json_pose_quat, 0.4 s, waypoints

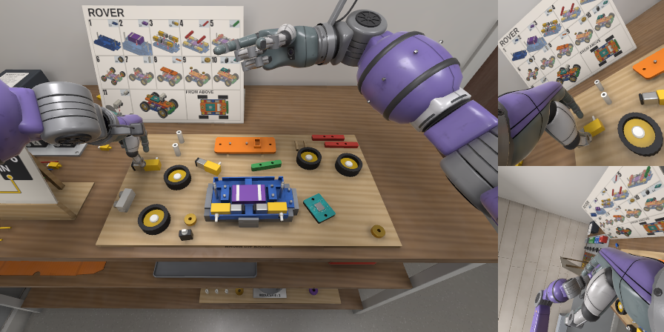R 542 13 1103, -71 67 20, 59 73 -35, 52, tips 15 1 124, 15 92 125, 7 44 75, -10 41 66. L 542 246 862, 0 0 -100, -99 -10 0, 17, tips 15 -24 124, 15 -70 126, 6 -43 74, -10 -40 66. Base. Head 0 50. Camera 179 0 1254, 64 0 -77, 0 -100 0
{"right": {"position": [0.542, 0.013, 1.103], "rotation": [0.761, -0.335, -0.536, -0.150], "gripper": 0.052, "thumb": [0.015, 0.001, 0.124], "index": [0.015, 0.092, 0.125], "middle": [0.007, 0.044, 0.075], "ring": [-0.010, 0.041, 0.066]}, "left": {"position": [0.542, 0.246, 0.862], "rotation": [0.001, -0.742, 0.671, 0.000], "gripper": 0.017, "thumb": [0.015, -0.024, 0.124], "index": [0.015, -0.070, 0.126], "middle": [0.006, -0.043, 0.074], "ring": [-0.010, -0.040, 0.066]}, "base": [0.000, 0.000, 0.000], "head": [0.001, 0.874]}

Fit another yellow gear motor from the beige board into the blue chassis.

{"right": {"rotation": [0.760, -0.335, -0.536, -0.150], "gripper": 0.051, "middle": [0.007, 0.044, 0.074], "ring": [-0.010, 0.041, 0.065]}, "left": {"position": [0.542, 0.247, 0.835], "rotation": [0.001, -0.735, 0.678, 0.000], "gripper": 0.010, "thumb": [0.015, -0.029, 0.124], "index": [0.015, -0.061, 0.125], "middle": [0.006, -0.044, 0.074]}}
